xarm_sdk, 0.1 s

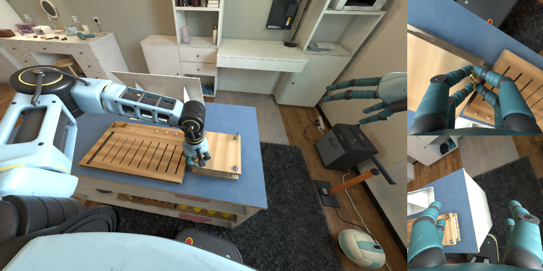R 554 -283 1092, 51 27 -82, -7 -93 -35, 112, tips 19 -66 131, 19 66 131, -19 66 131, -19 -66 131. L 375 127 870, 0 0 -100, -56 83 0, 0, tips 19 5 129, 19 -11 130, -19 -7 130, -19 8 131. Base. Head 17 50. Camera 128 22 1332, 62 19 -76, 29 -96 0
right.set_servo_cartesian([554.4, -283.4, 1091.6, -156.6, -27.2, -15.2])
right.set_gripper_position(850)
right.move_thumb(18.6, -66.0, 130.9)
right.move_index(18.6, 65.7, 130.9)
right.move_middle(-18.6, 65.5, 130.9)
right.move_ring(-18.6, -65.6, 130.9)
left.set_servo_cartesian([374.7, 126.6, 870.3, -179.9, -0.1, -146.1])
left.set_gripper_position(0)
left.move_thumb(18.6, 4.5, 129.5)
left.move_index(18.6, -10.7, 129.7)
left.move_middle(-18.6, -7.3, 130.4)
left.move_ring(-18.6, 7.6, 130.9)
base.move(0.0, 0.0, 0.0)
head.move(16.9, 49.6)

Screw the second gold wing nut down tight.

right.set_servo_cartesian([554.0, -283.6, 1091.7, -156.6, -27.3, -15.3])
right.move_thumb(18.6, -65.3, 131.4)
right.move_index(18.6, 65.5, 131.4)
right.move_middle(-18.6, 65.4, 131.4)
right.move_ring(-18.6, -65.4, 131.4)
left.set_servo_cartesian([374.3, 126.7, 872.6, -179.8, -0.2, -147.1])
left.set_gripper_position(38)
left.move_thumb(18.6, 8.6, 129.5)
left.move_index(18.6, -14.2, 129.7)
left.move_middle(-18.6, -11.3, 130.4)
left.move_ring(-18.6, 11.1, 130.9)
